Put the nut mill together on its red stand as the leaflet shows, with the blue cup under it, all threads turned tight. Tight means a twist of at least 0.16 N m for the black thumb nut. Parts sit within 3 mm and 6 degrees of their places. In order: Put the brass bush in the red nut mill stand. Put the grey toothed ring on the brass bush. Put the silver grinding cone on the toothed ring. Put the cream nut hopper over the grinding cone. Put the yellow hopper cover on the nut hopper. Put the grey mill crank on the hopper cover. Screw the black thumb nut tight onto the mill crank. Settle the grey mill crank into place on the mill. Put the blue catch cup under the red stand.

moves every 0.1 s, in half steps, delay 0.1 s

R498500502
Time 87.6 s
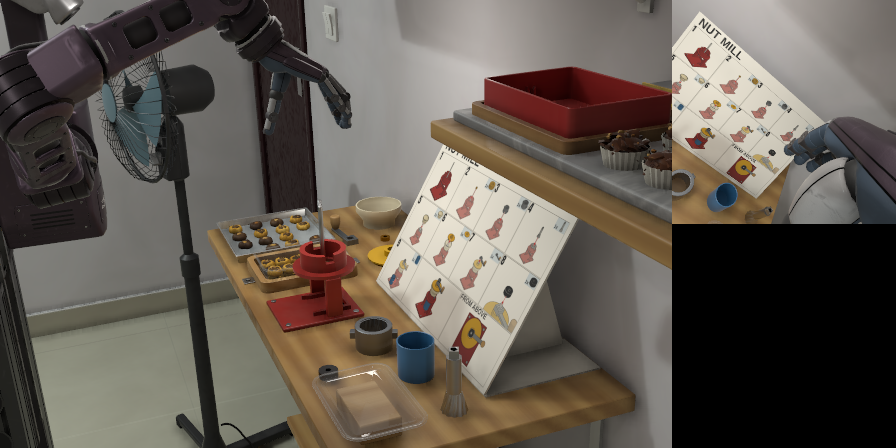C521 R487566521500600500597500526080t513490603i518589604m503590605r489590602l476588586e410544484

Rm500499500
Ri498500500m500484499r500491501l500498501
Ri496500500m500463488r500464495l502480506
Ri496500500m501453468r502446473l505455497
Ri497500500m502464463r502457456l506448473
Rm501484473r502480463l503468461
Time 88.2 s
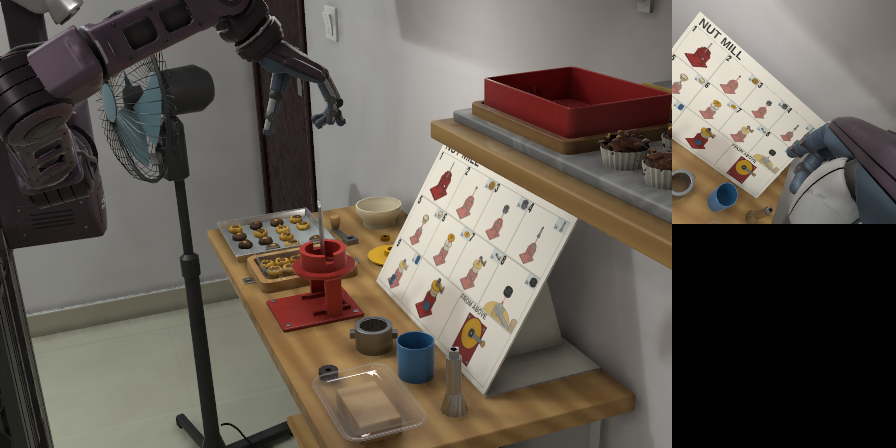C521 R487566521500600500597500526062t513490603i514589604m504541577r491536578l481543583e410545484

Rl501489471
Rm500499495l500500486
Rm500500496r500500496l501500495
hold
R499500506506502501500r500501497
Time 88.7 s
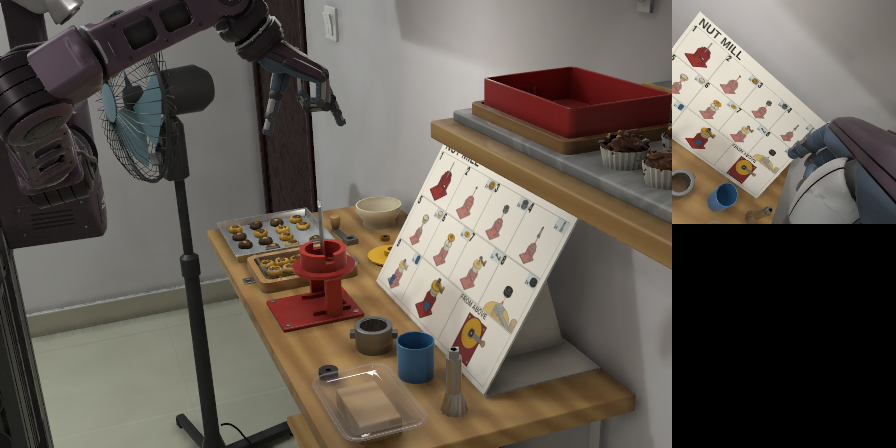C521 R487566521500600500597500526060t513489603i513589604m505536563r491533558l482532551e410545484

R498502511519508502500r500500499
R495504515533512503500r500500499e491518486
R494502520546516506500e488524482
R491500526559520510500e490532480
R493496534571524515500e491544475
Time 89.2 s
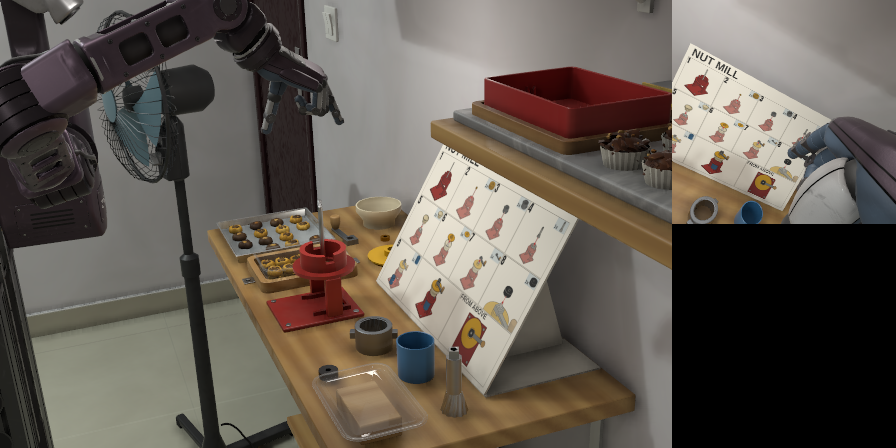C521 R486567525498596526599498516061t513489603i513589604m505537563r492534556l482532551e409548481

R494488540585526523500e492552473
R497478544596528528500e496558474
R498468546606528538500e499566476
R501458545615524551500e508574478
R508448539624518561500
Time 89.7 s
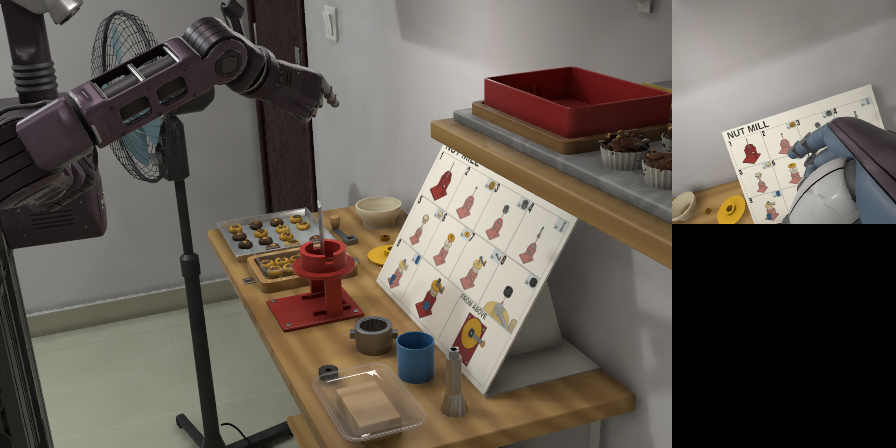C521 R485558538493533594597525498060t513489603i513589604m505537563r492533556l482532551e407564474

R516440535629510575500
R523440530632500588500e538576496
R533446530628490601500e550572506
R542454536624476612500e561566516
R549470547618464622500
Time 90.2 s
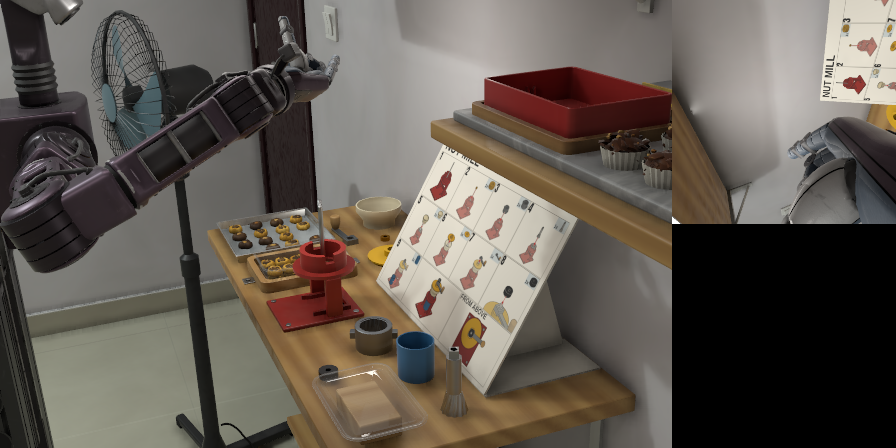C521 R492541546514428568552564557061t513489603i513589604m505537563r492533556l482532551e418583474

R551484567610454630500
R546502592596446635500e580522540
R536516619585438639500
R518530639570436645500
R495544657554438646500
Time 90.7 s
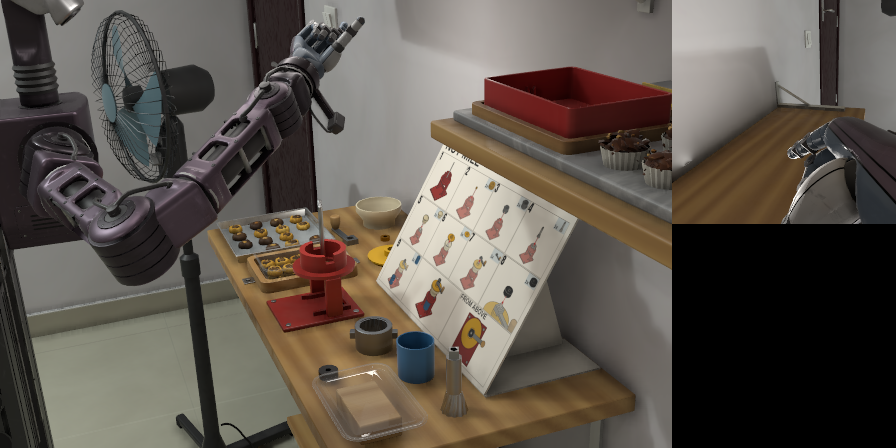C521 R505543569581451532462498593061t513489603i513589604m505537563r492534556l482532551e439588486

R471556662537444645500
R448568656520454641500e556440562
R430578642505466638500e548438561
R415586620493478630500e535428560
R413586592485492620500e520416555
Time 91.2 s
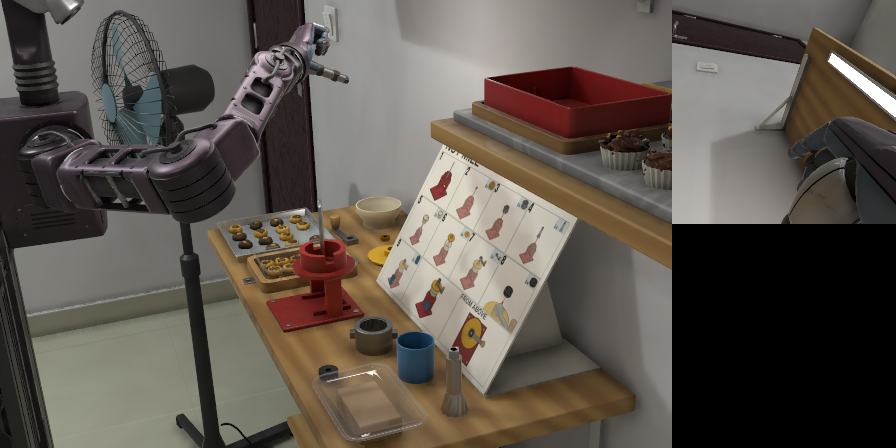C521 R491564608566547559479437574060t513489603i513589604m505537563r492534556l482532551e453572502

R414586566476506609500e509414551
R421584540470518599500e500416549
R430578519467526585500e495426544
R441570502466534571500e490432541
R453560490468536558500e485438536
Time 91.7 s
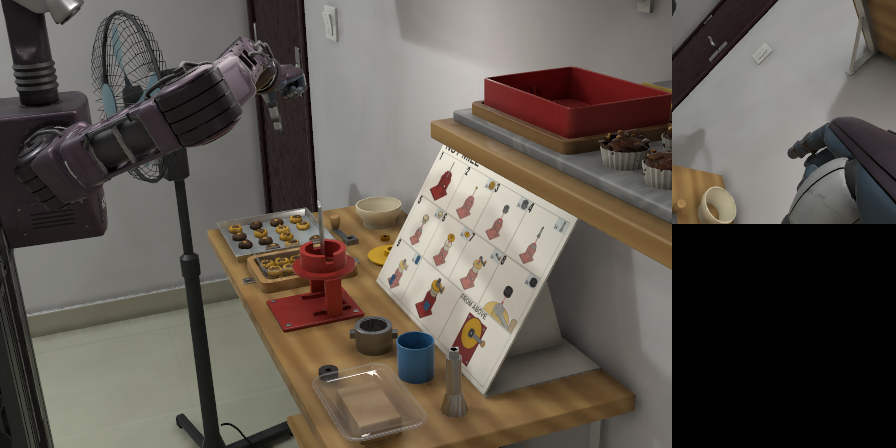C521 R473585616516591538534459585060t513489603i513589604m505537563r492533556l482532551e454556512

R463548481471538547500e482446530
R471536480475534536500e483456524
R477528480479530525500e486464519
R484520483483522518500e489474515
R490512490490514510500e492484510
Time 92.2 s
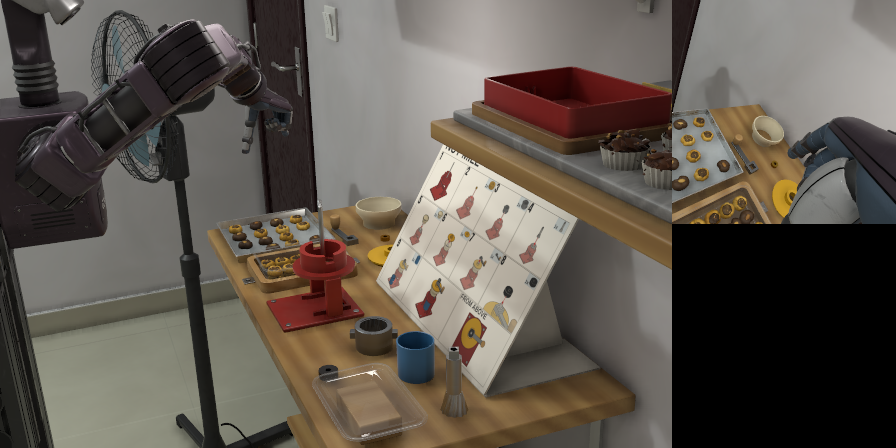C521 R464596610490598514568497573060t513489603i513589604m505537563r492534556l482532551e450542520

R495506497495508505500
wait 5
R497498503
hold
hold
hold
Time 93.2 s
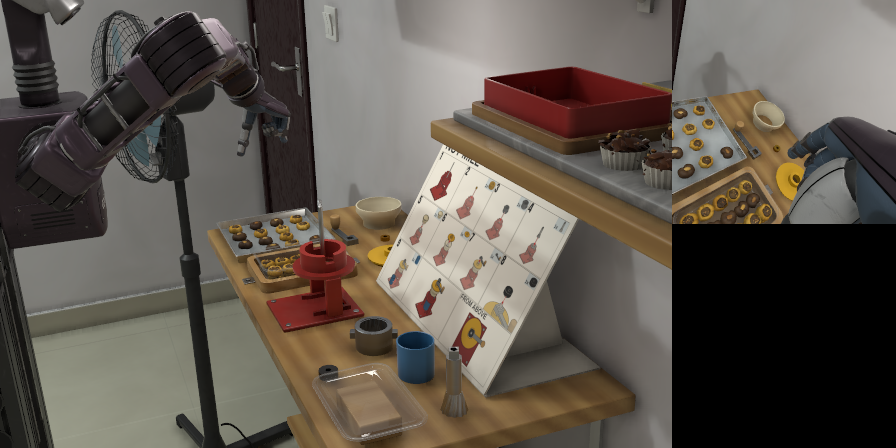C521 R463597609488598512571500571060t513489603i513589604m505537563r492533556l482532551e449541521

R498500502 B502505502
B508517509
B514532516
B518541520
B518542520
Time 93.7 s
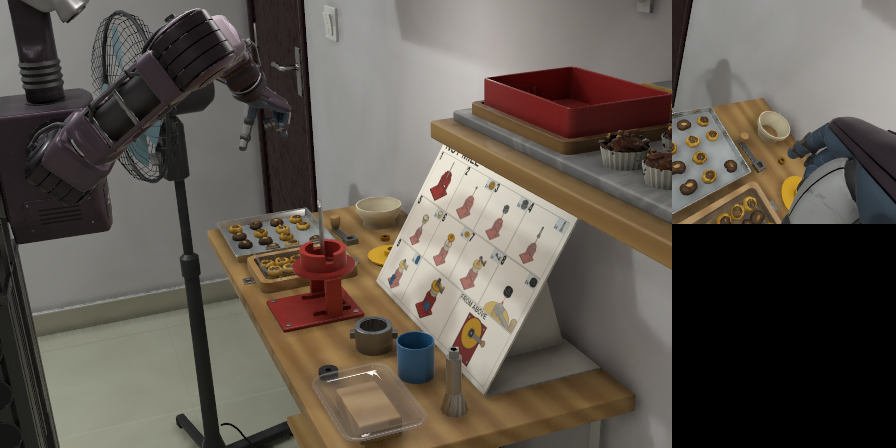C521 R463596621488598512569500573060t513489603i513589604m505537563r492533556l482532551e452541530

B515533517
B508517509
hold
hold
hold
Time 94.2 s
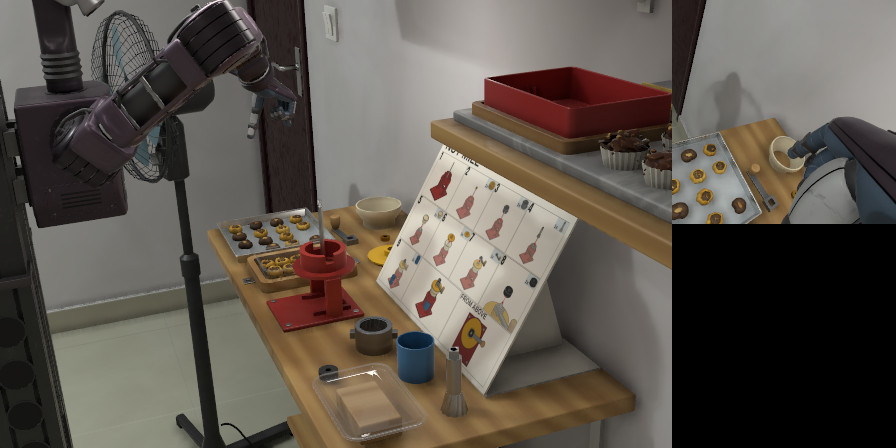C521 R464597637487598512566500575060t513489603i513589604m505537563r492533556l482532551e456541548

hold
hold
hold
hold
R520524506500502500500t500503501i500497501
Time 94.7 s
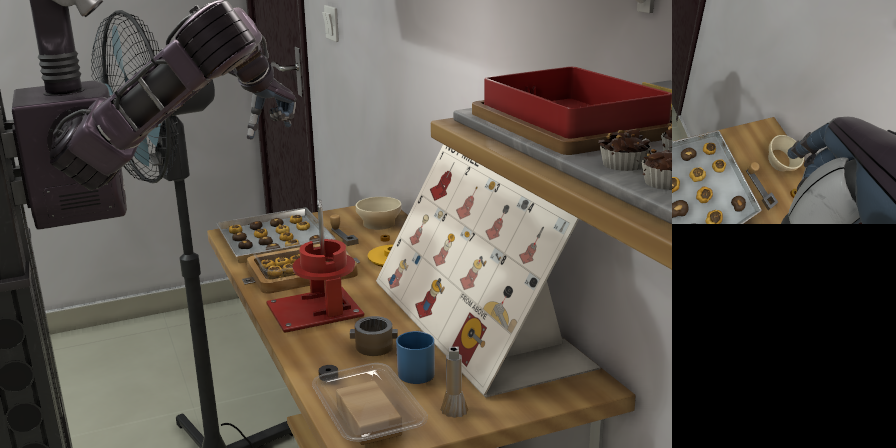C521 R464597638487598511566500575060t513489603i513589604m505537563r492533556l482532551e456541548

R543550517500506500500t500509500i499490499
R565576525500510500500t500511496i500489496
R578588528500512500500t500512492i500487488
R582594527500512500500t500512487i500489488e538552545
R582594527500512498500t500512490i500490492e537556547
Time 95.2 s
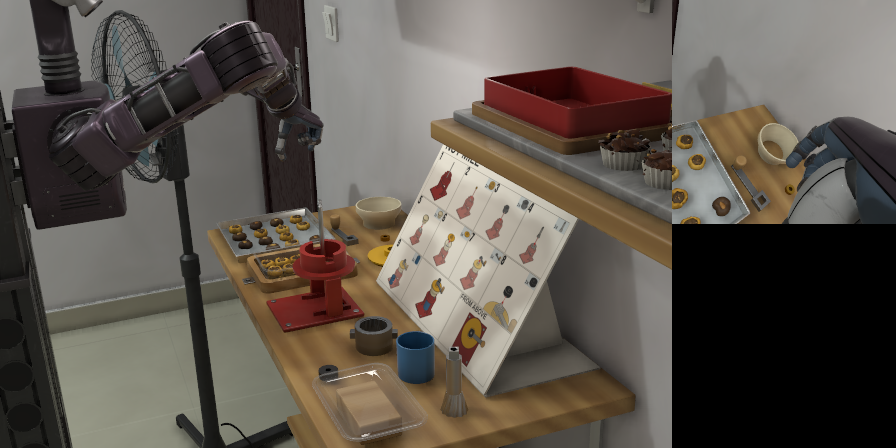C521 R478613642487598512571501571038t513503599i513573597m505537563r492533556l482532551e463548554

R580594528500512498500t500506497i500499500e535562548
R582596527502512498500t501512498i502489497m501500498r500501498l500500498e531566549
R582594527502512498500t501503499i501497499m501500500r500501500l500500499
R582594529502512498500t501510496i502488495m500500499r500500499l500501499
R582594529500512498500t500498499i500503500m500500501r500500501l500500501
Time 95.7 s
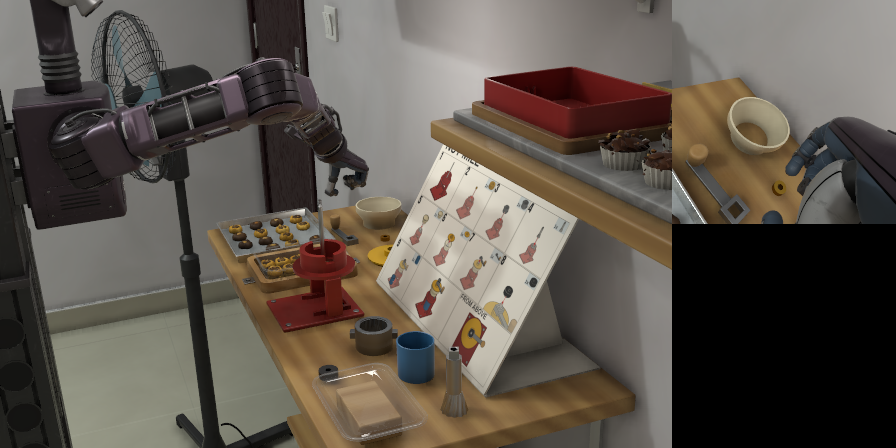C521 R501640650489598513578500562018t514518591i514561591m505537562r492534555l482533549e472568570

R580590528500512498500i499503501e512590555
R571580524502510498500e506590548
R557564518502510498500
R533536511
hold
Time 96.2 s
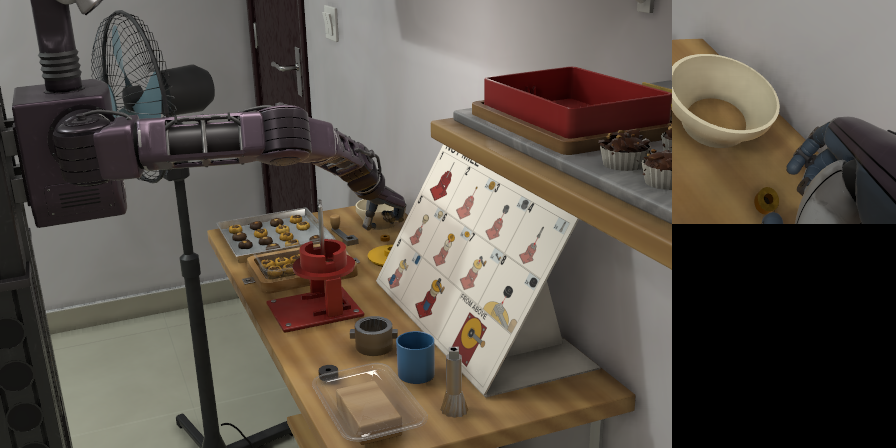C521 R517658655490598514583500556022t514515591i513563592m505537562r492534555l482532550e474585580

hold
hold
hold
hold
R498516502t501505500i501495500
R497530505
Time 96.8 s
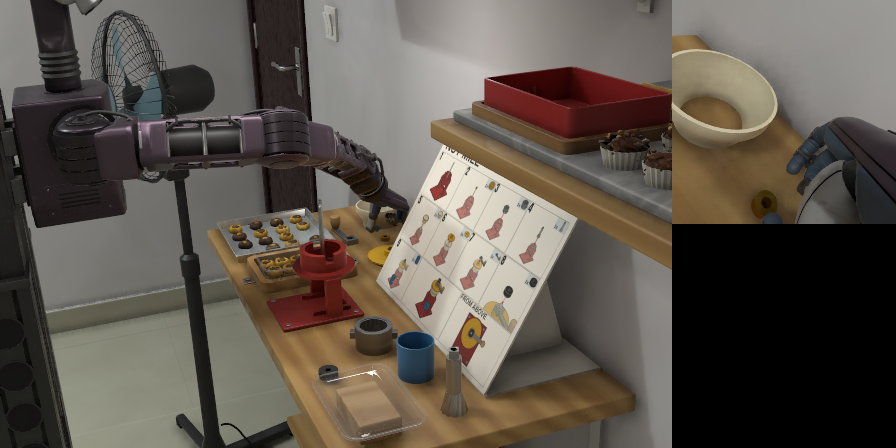C521 R518658655491599515583500556022t514515591i513563592m505537562r492534555l482532550e473588582

R497536505t500505500i500495500
R497526503i501495500
R498514500i501495500
R498504500t500498500i501495500
Rt499496500i500495500
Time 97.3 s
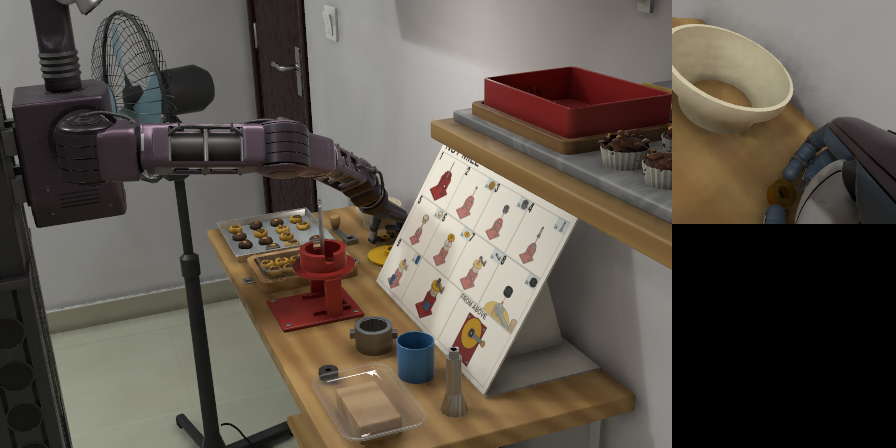C521 R518665656491598515583500556013t514521591i515556592m505537562r492534555l482532550e473592584

Ri500495500
Ri500495500
R498498500t500498500i501495500
R498488498i501495500
R497476497i500495500
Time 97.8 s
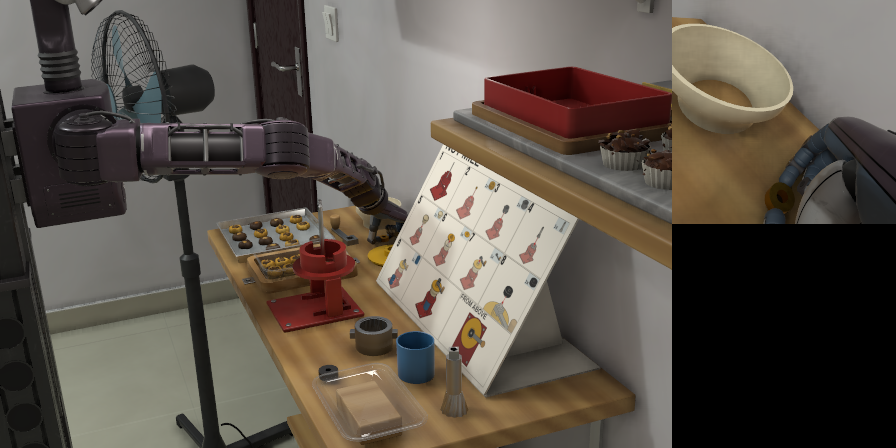C521 R518665656491599514583500556012t513517590i516548592m505537562r492534555l482532550e473592583

R494466489500498500500i500499499
R487462476500494500500t500504499i500498498m500500499r500500499l500500499
R476450448500488500500t500507499i501496497m500500497r500500497l501500498
R465436422500484500500t500507499i501495497e502436403
R459426406500482500500i501494496m500500497l501501498e493432391
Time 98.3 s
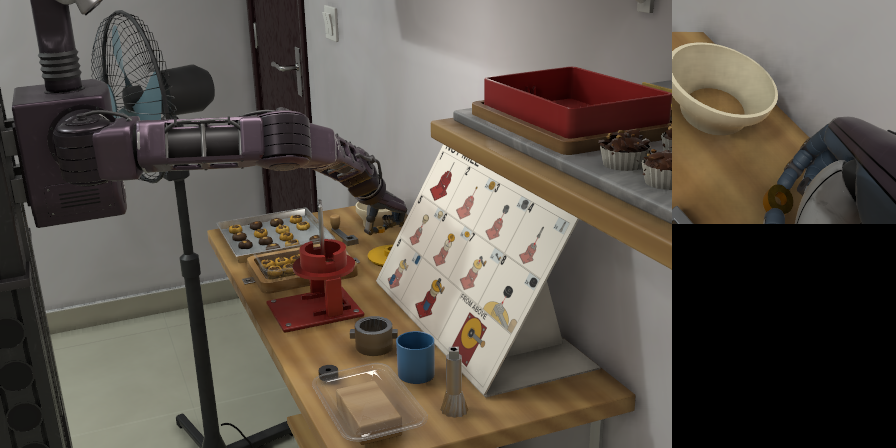C521 R516657650490599514581500559010t514519590i516546592m506537561r492534554l482532549e474585575

R459424403498480502500i501492495m500500497r500500498l501500498e482438387
R459424403498480502500i502492496r500500498e472448387
R459426404498480502500m500500497r500500498l500500498
R457426407500480500500
R459424406500480500500m500500497r500500498l500500498
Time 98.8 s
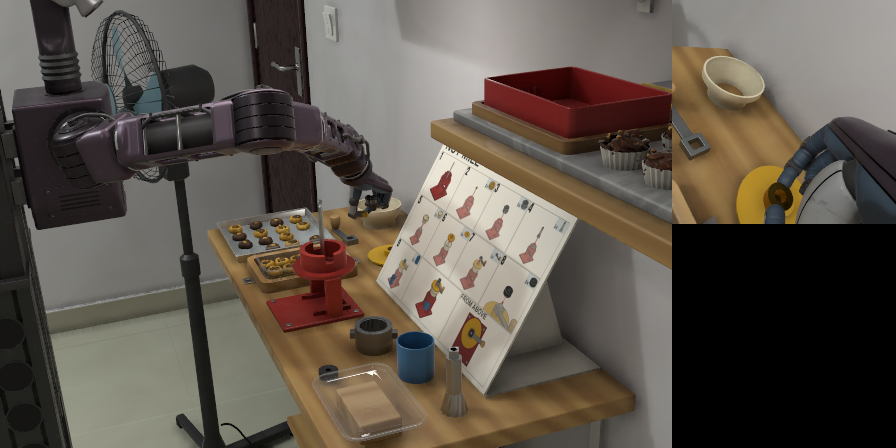C521 R506638625488599512570500571008t514521591i516548593m506537557r492534551l483533546e469571546

R459424404500480502500
R459426404498480502500
R459424404498480502500m500501498r500501498l500501499
R460428408498480500500
R464444418500482500500e444512440
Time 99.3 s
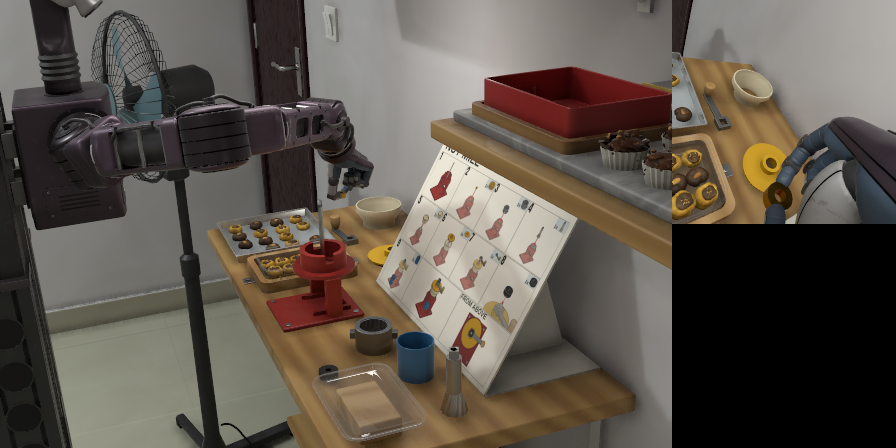C521 R495617598486599510556499583008t514521591i517548593m506537553r492534549l482533544e451570517

R469464431500484502500e453512455
R472484436498486502500
R475498440498488502500
R483510461498492500500
R493516485
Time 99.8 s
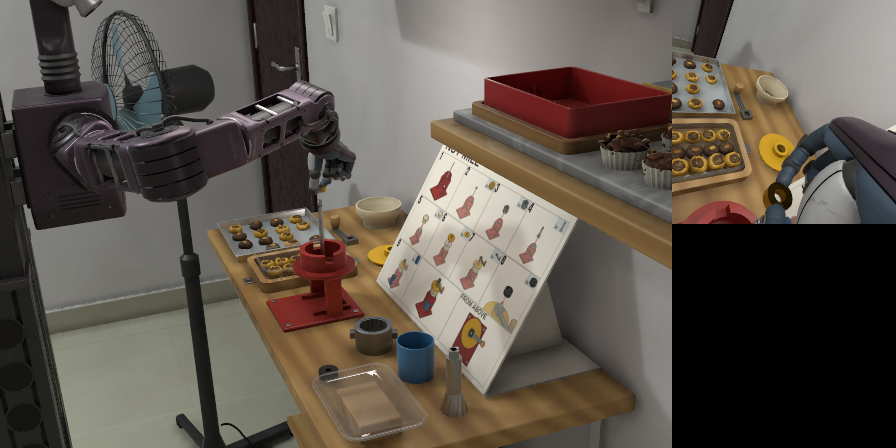C521 R488611581485598508545499589009t514521591i517548593m506538552r492535548l482534544e441575507

R498512500
hold
hold
hold
R501500506
R504500507
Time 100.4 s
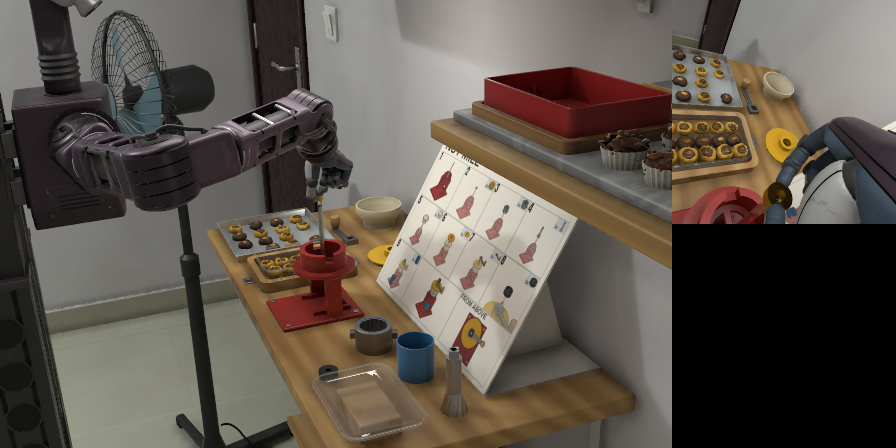C521 R488613580485599508545500590009t514521591i517548593m506538552r492535548l482534544e441576507

R504500507
R501502504
R498504502
R498508500
R498510500
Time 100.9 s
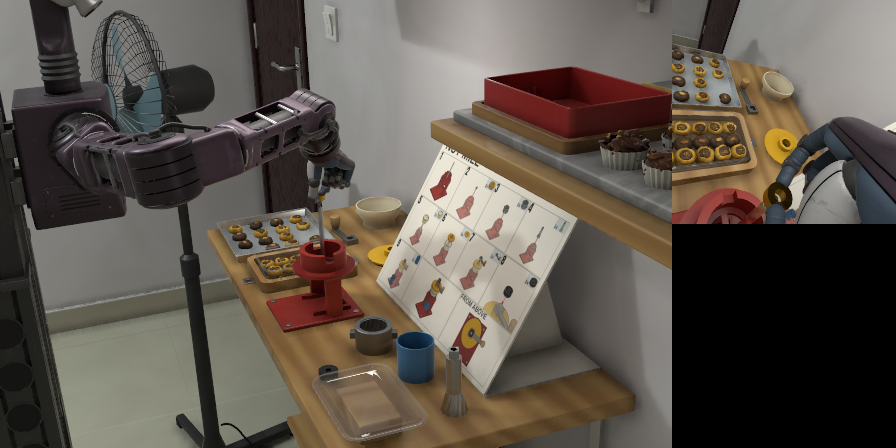C521 R488614581485599507545500590009t514521591i517548593m506538552r492535548l482534544e441576507

R498516502
R498530500t501502498r500501499l500501499
R498538500
R498544500
R498548500
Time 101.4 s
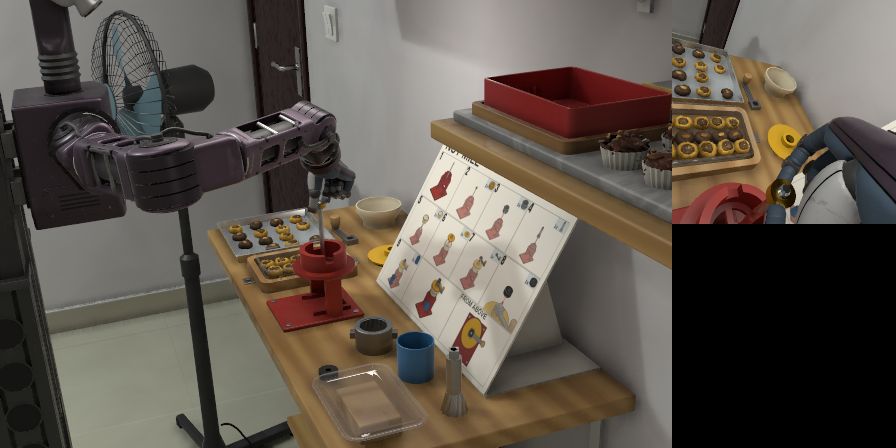C521 R488619581485599508545500590008t515522590i517547592m506538552r492535547l482535543e441577507

R498542500t500505499i500494497
R498532498i500494498r499501500
R498518498
hold
hold
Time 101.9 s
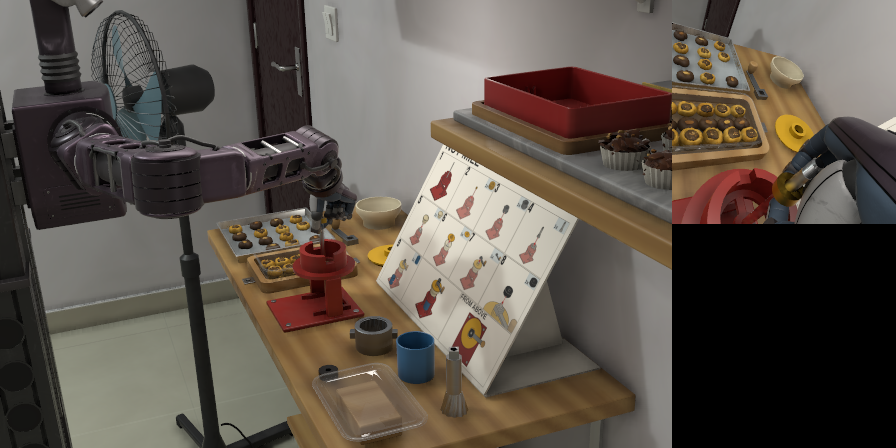C521 R489628581485599508544500590001t515526589i516543591m506538552r491536547l482535543e442579507

hold
Rt500502501i501495499m500500501
Rt501498505i499505508m499498509
Rt499483514i498523515m499505534r500499502l500500501
Rt498471514i500538513m499533549r500499503l500500502
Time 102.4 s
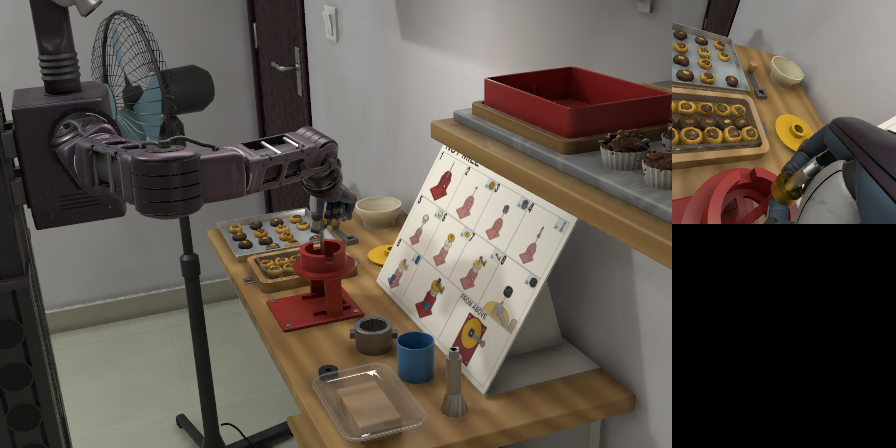C521 R488628581485599507544500590001t515526591i516544594m505537555r491536547l482535543e442579507

Rt499470509i503537505m501547542r500499505l501499505
Rt500479501i505523498m501543519r500498506l500499503
Rt499489498i503510497l500499502
Ri502504498m500513499l500500501
Rr500500502
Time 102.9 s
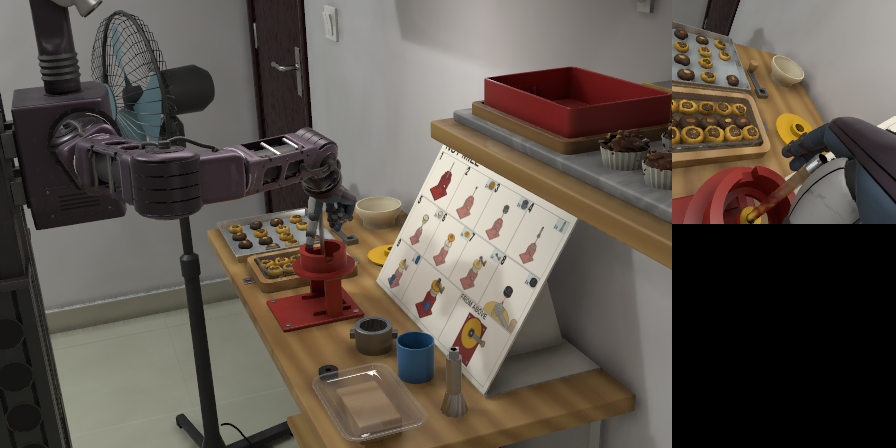C521 R488629581485599507545500590080t513491604i519586605m505583605r491534554l482534547e442579507

Rr500500501l500500501
R498498502l500500501
R498496502l500500501
R498494502
R498488502l501500501
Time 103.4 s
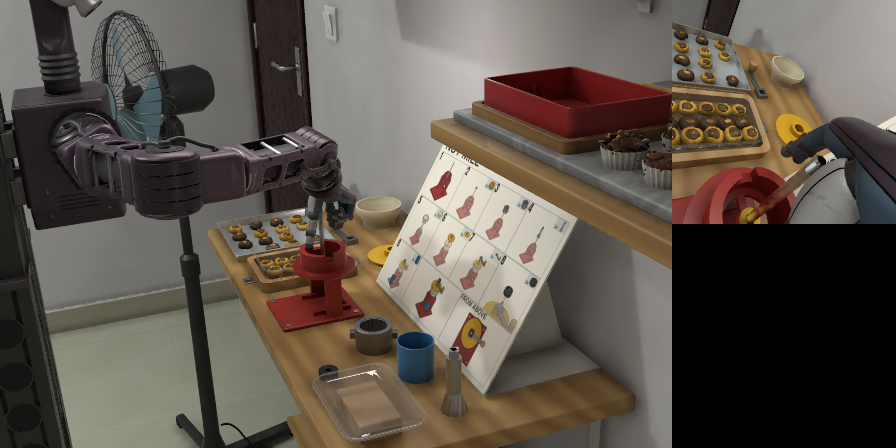C521 R488628581485599507545500590080t512490603i519586605m505589605r491534555l481534549e442579507

R498464502
R498436500
R500422500l500499501e496480499
R502426498e498476502
R507460484500498502500
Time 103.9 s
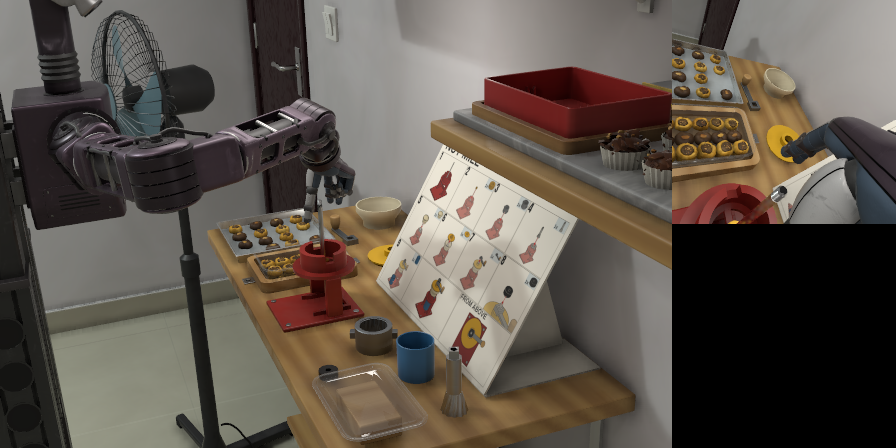C521 R488615580485599508545500589080t512490603i519586605m505589605r491533556l482533550e441577507

R516504468503498505500
R529548445504500507500
R539574426504500509500
R545586415504500511500
R545588415504500509500
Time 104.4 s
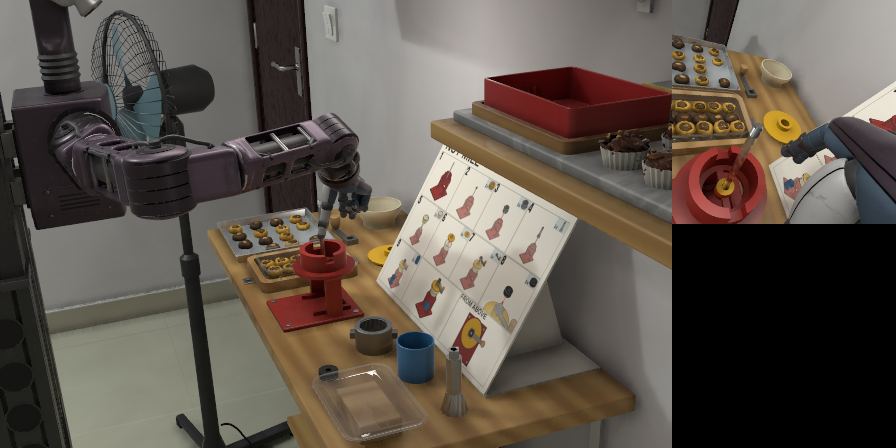C521 R495623567479597511544500590080t512490603i519586605m505589605r491533556l482533550e440579506

R545588415504500509500
R543586415504500509500
R539576426504500507500
R532562440501500506500
R519536463500500502500
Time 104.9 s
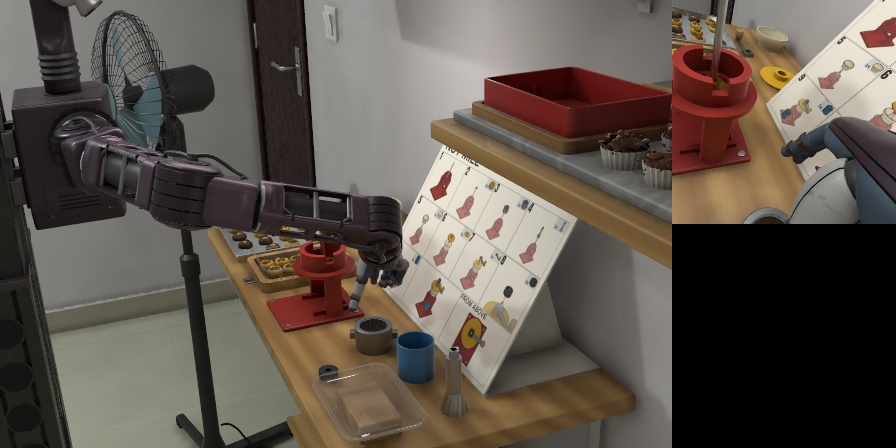C521 R507645545469594515544500590080t512490603i519586605m505589605r491533556l482533550e449586513

hold
hold
R498498502
hold
hold
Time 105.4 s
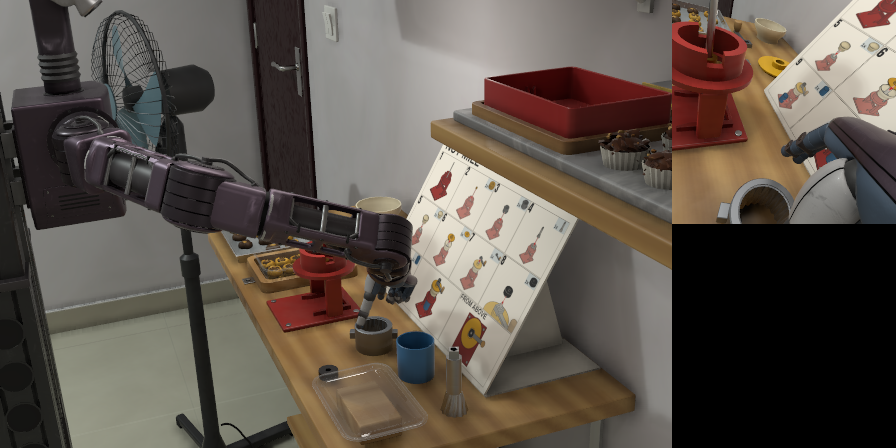C521 R508647543470594515544500590080t512490603i519586605m505589605r491533556l482533550e450587514

hold
hold
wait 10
R497518503t500513501i500492500m500491500
R497536503t500517501i500488500m500488500
R497542503t500515501m500488500
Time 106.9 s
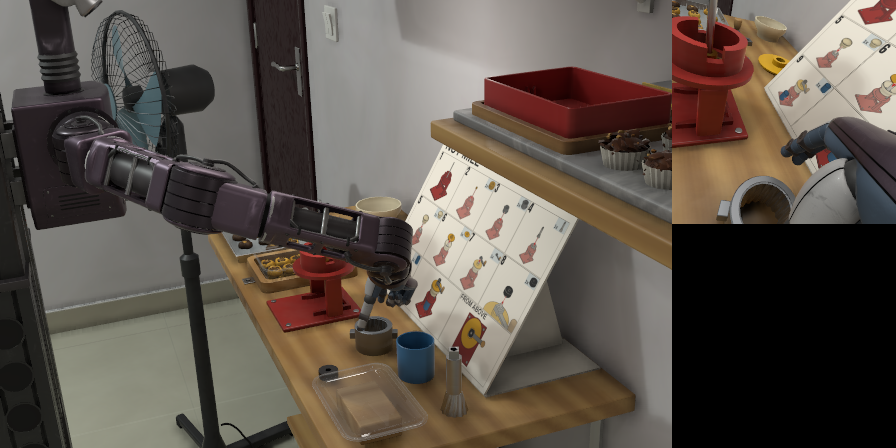C521 R508650543470594515544500590075t512496604i519582606m505585605r491533556l482533550e450587514

R498532502t500506500i500490500m500488500
R498518502t500502500i500495500m500495500
Ri500499500m500495500
Rt500509500i500498500m500498500
R498496500t501522498i500491500m500492499r500500498l501501498
R498484502t502534494i499485499m500486498
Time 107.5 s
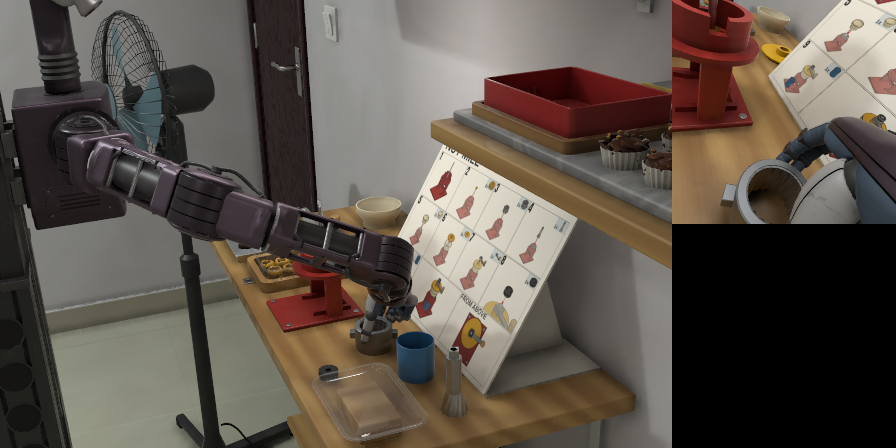C521 R508655544470594515544500590056t512505604i520573605m505573605r491533556l482533550e452591516

R495468505500504500500t503535492i499482498m500484496r500500497
R489444517500516500500t504535492i499481498m500482496l500500498
R480422531500528500500r500500498
R471402545500540500500t504534492i498481498r500500498l500500498
R466392552500548500500t504531493i498483498m500485497r500500498l500500498
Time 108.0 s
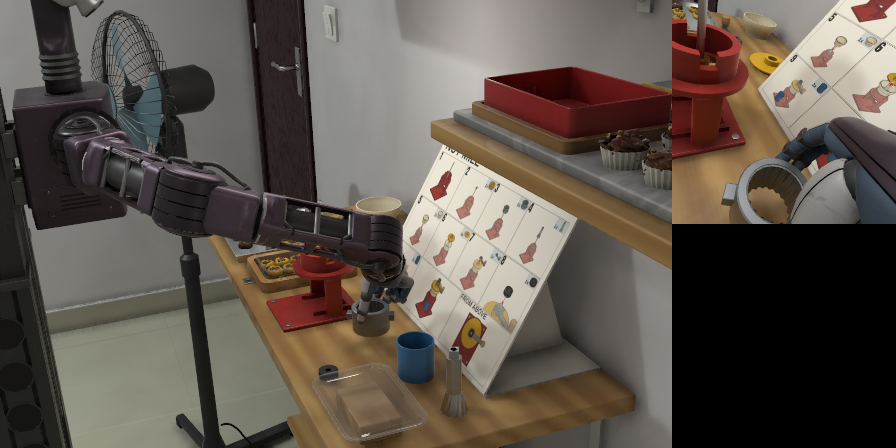C521 R505643548472594519556500583052t512508605i521573605m505573605r491533552l482533547e442585507

R465388557502554500500t503527495i498486499m500487498r500500498
R464386561502554500500t503524496i499488499m500489498r500500498l500501498
R464386561502554502500t502521497i499489499m500490498r500501498
R464390559502552502500t502520497r500501498l500501498
R469402554502548502500t502519498
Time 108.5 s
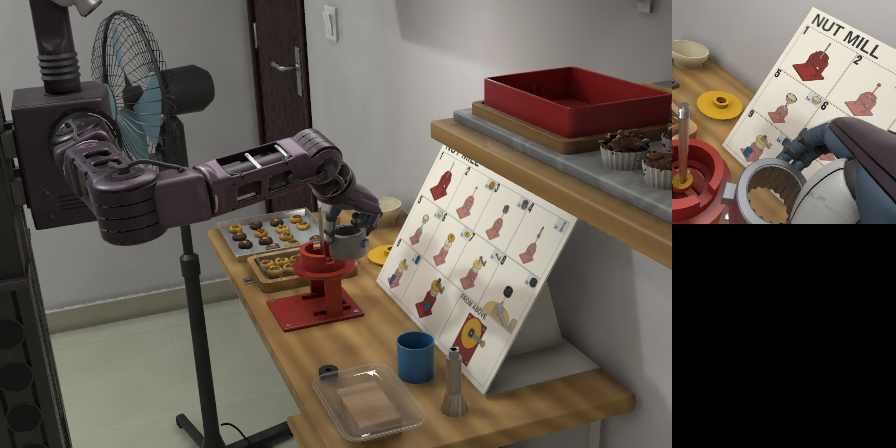C521 R498618561483594528585500553053t513507605i520573605m505573605r492533549l482534544e430584500

R470414549500546502500t502520498m500490499r500501499
R473442545500542502500t502524497i499488500m500489499r500501499
R474468542500538502500t503528495i499486499m500488498
R476488542502536502500t503534492i498483498m500484496r500501499
R478496540502534500500t503535491i498482498
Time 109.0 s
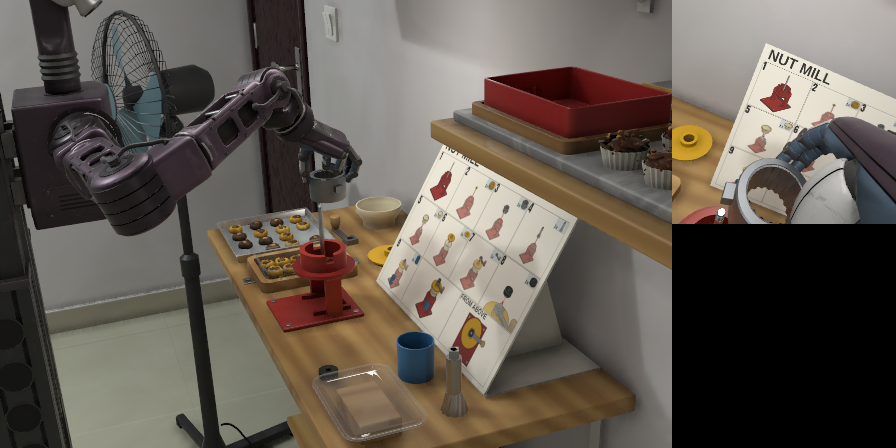C521 R490600574495594533599500514053t513507605i520573605m505572605r492535547l482535543e434579502

R482510532500528500500m500483496
R488522521500518502500t503534492r500501500
R492542512500508502500t503531493i499484498m500485497
R495560505t502526495i499487499m500488498
R498572500t502521497i499489499m500490498
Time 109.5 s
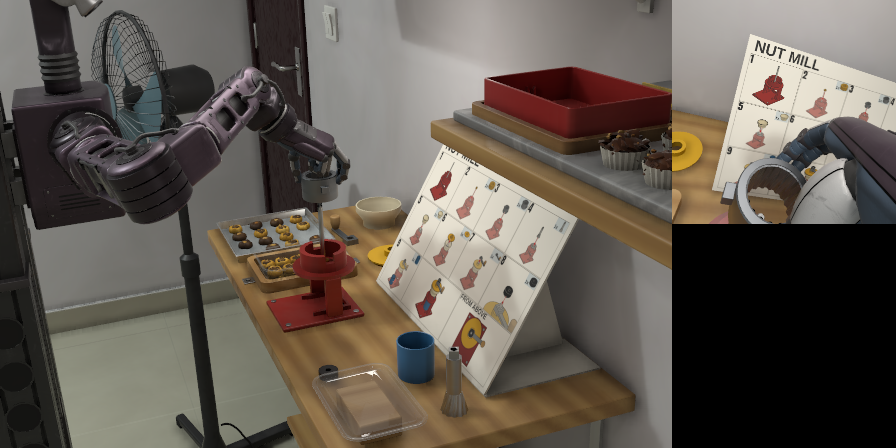C521 R488605579501594534600500496052t513507605i520573605m505572605r492536547l482535543e437579504

R498576500t502518498i499491500m500492499
R498570502t502516499i499492500m500493499
R497556503t502515499
R496532501t502520498i499489500m500491499
R498510500t502530494i499485498m500486497
